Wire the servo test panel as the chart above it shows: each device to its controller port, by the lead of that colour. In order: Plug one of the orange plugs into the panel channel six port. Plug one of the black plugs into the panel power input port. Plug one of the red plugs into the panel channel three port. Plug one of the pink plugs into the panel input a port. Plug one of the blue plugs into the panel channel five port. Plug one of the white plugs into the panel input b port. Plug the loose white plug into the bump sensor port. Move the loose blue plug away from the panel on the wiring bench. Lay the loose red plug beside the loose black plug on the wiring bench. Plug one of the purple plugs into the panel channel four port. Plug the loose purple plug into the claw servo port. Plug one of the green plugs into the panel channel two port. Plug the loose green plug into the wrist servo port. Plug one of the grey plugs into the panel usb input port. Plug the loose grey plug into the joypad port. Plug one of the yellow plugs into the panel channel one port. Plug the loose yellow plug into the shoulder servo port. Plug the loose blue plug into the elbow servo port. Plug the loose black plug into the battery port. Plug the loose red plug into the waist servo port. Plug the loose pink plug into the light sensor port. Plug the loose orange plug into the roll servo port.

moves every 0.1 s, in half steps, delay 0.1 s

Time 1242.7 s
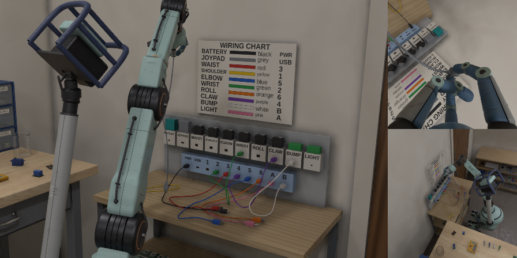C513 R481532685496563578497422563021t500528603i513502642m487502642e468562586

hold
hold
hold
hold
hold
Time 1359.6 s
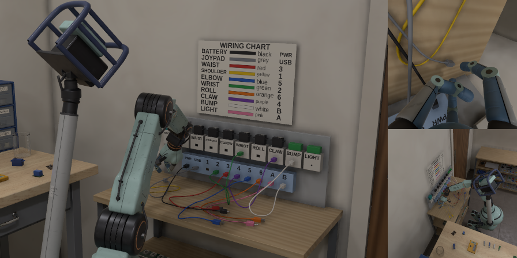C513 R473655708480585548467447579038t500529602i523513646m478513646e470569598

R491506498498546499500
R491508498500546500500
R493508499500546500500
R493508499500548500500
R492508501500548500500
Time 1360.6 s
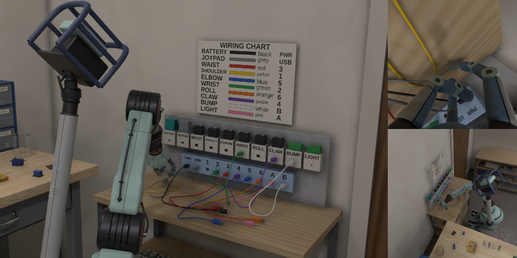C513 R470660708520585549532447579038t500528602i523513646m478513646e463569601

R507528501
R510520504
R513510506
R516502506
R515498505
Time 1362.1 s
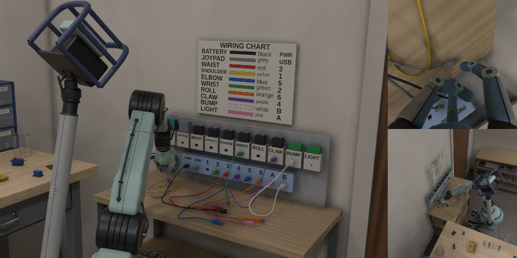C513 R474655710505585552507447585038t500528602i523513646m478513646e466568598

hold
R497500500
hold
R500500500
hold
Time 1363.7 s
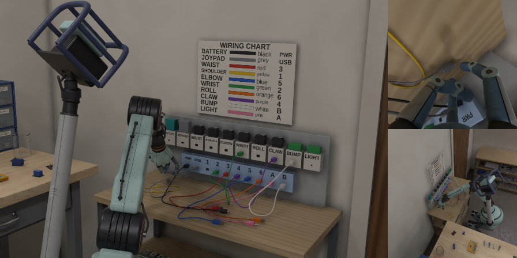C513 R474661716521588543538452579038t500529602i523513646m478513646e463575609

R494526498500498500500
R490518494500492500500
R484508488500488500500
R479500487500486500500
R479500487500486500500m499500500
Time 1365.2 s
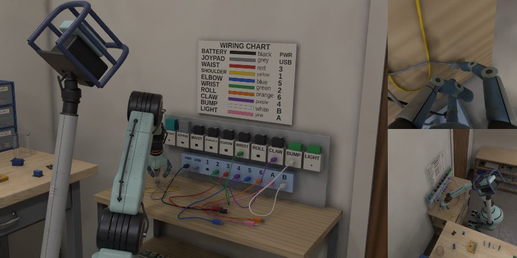C513 R466659709499588548497452587038t500529602i523513646m477513646e466569599

R512474489503462503500
R509480492502470501500
R504490495500482500500
R501498498
hold
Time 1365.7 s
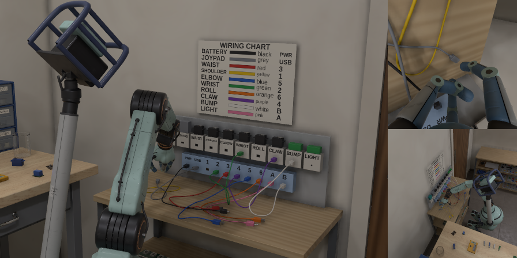C513 R468654707485587547475450583038t500529602i523513646m477513646e468568597

hold
Ri496498500m505497500
hold
hold
hold
hold
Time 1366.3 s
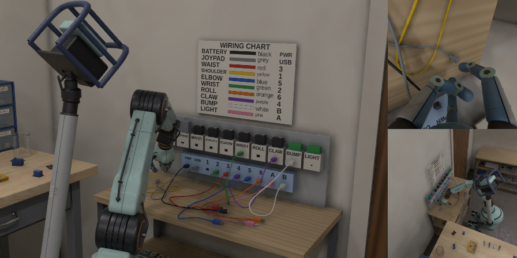C513 R468654707485587547475450583032t500529602i519511646m481510646e468568597

hold
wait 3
R496508502500508500500
R492518503498516499500
R487526502498522499500
R488528505498526499500
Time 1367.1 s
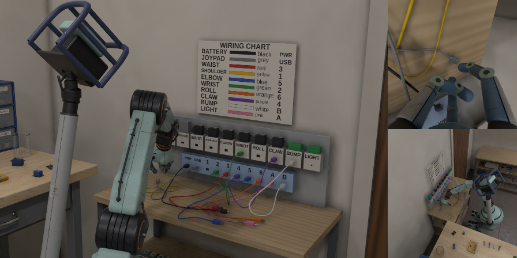C513 R467656707490587548481451585032t500529602i519511646m482510646e467568598

R486528507498524499500
R489526504500520500500
R493524502500512500500
R499522502
R500518500
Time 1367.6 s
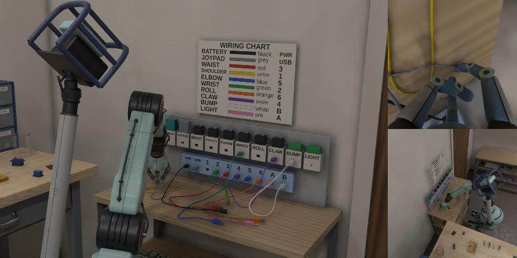C513 R464663708498588548496452587031t500528602i519511646m482510646e465570601

R501514498
hold
hold
hold
hold
R500502500
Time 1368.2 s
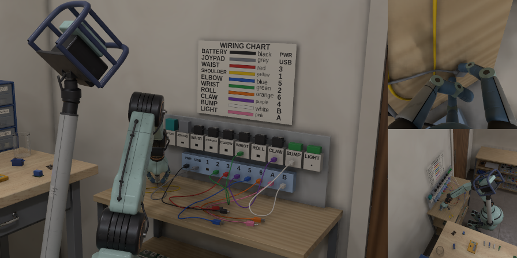C513 R464666708498588548496452587031t500528602i519511646m482510646e465570601

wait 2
R500500500m500500501
R499498502499500502500
hold
R500500500
hold
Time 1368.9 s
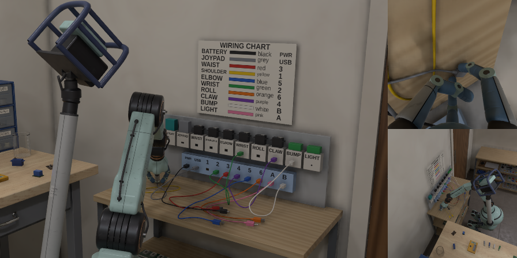C513 R464666708498588548496452588032t500528602i519511646m482511647e465570602

Rm500499499
Ri491495500m508495499
Ri483490491m503498499
Ri483490491m515491493
Ri484491489m517490490
Ri485492488
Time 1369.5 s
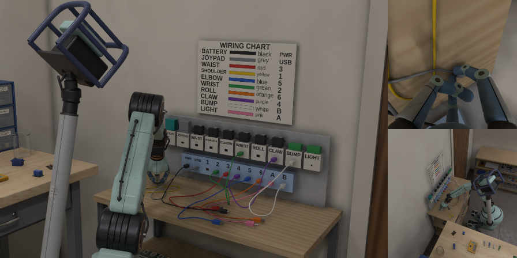C513 R464666708498588548496452588016t500529602i505502640m489506645e465570602

Ri484495487
Ri484497488m510496494
Ri485499490m511498495
Ri485500491
Rt500500499
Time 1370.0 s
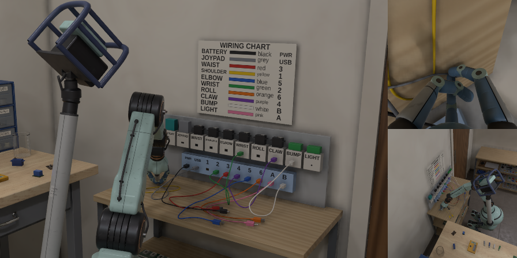C513 R464666708498588548496452588014t500528602i505497638m490502643e465570602

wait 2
Ri511506503m492505499
Ri510506502
Rm492504499
Rt500500501i513508505m490506501
Ri508508505m496504503
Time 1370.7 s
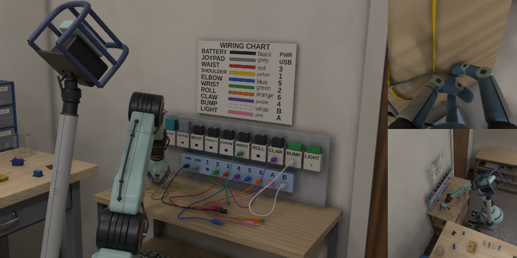C513 R464666708498588548496452588023t500528601i513502640m484507642e465570602

Ri504506505m499503504
Rm502501503
Rt500500499i498501502
Rt500499498m502500501
hold
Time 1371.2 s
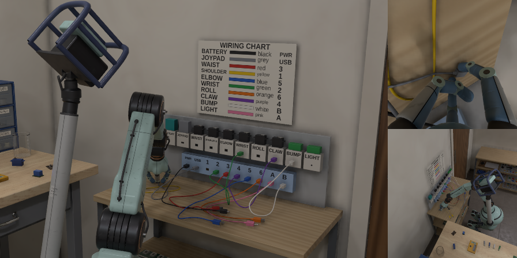C513 R464666708497588548496452588031t500528601i519510647m481511646e465570602

hold
R502500501500490500500
R503500503500482500500t500501501
R506500502500478500500
R505500504500478500500t500501502
R503500503500486500500
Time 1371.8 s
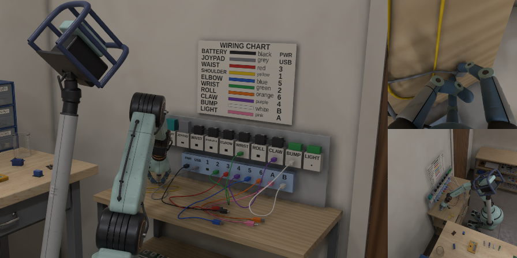C513 R465666708491588547484452586031t500528601i518510647m482511647e467571602

hold
hold
hold
hold
hold
hold
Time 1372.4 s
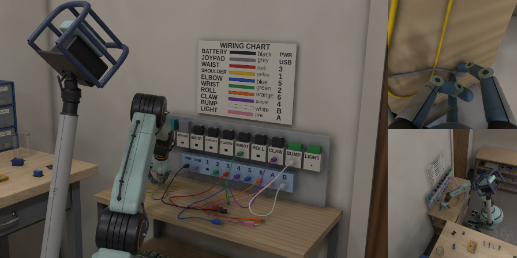C513 R465666709490588547481452586031t500529603i518510647m482511647e467571603

R500500497500502500500
hold
hold
hold
Ri488493497m512493497
Ri483491491m517490491
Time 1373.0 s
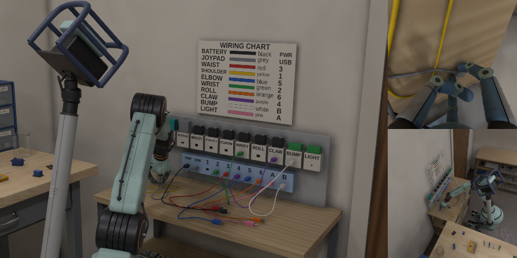C513 R465666708490588547481452586029t500529602i517509647m483510646e467571602

Ri483491491m517490491
Ri483492490m517491490
Ri482494489m518495489
Rm517497490
Rt500500499m517499491
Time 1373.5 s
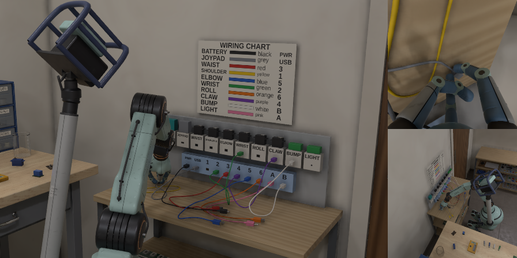C513 R465666708490588547481452586019t500529603i513504644m489500643e467571602

Rt500499498m516500492
Rm515501493
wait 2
Rt500500501i500502498m496503499
Rt500501502i508505499m492505499
hold
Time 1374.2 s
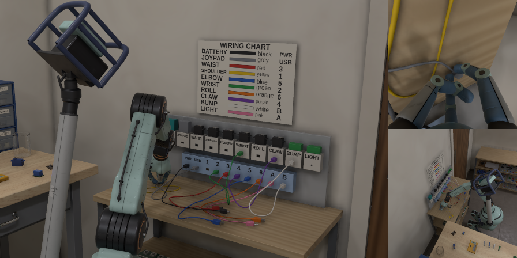C513 R465666708490588547481452586021t500528601i513505643m487502641e467571602

Ri509504499m492505498
Ri506504502m493507503
Rt500500499i502503503m497506505
Rt500499498i500502503m501504504
Ri498501502m502502503
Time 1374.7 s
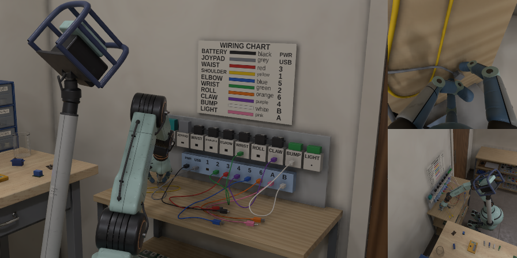C513 R465666708490588547482452586035t500528602i522511646m478510645e467571602

Ri498500501
hold
Rt500500501
hold
R500500500500502500500t500501502
R500500500500510500500
R499500502500520500500
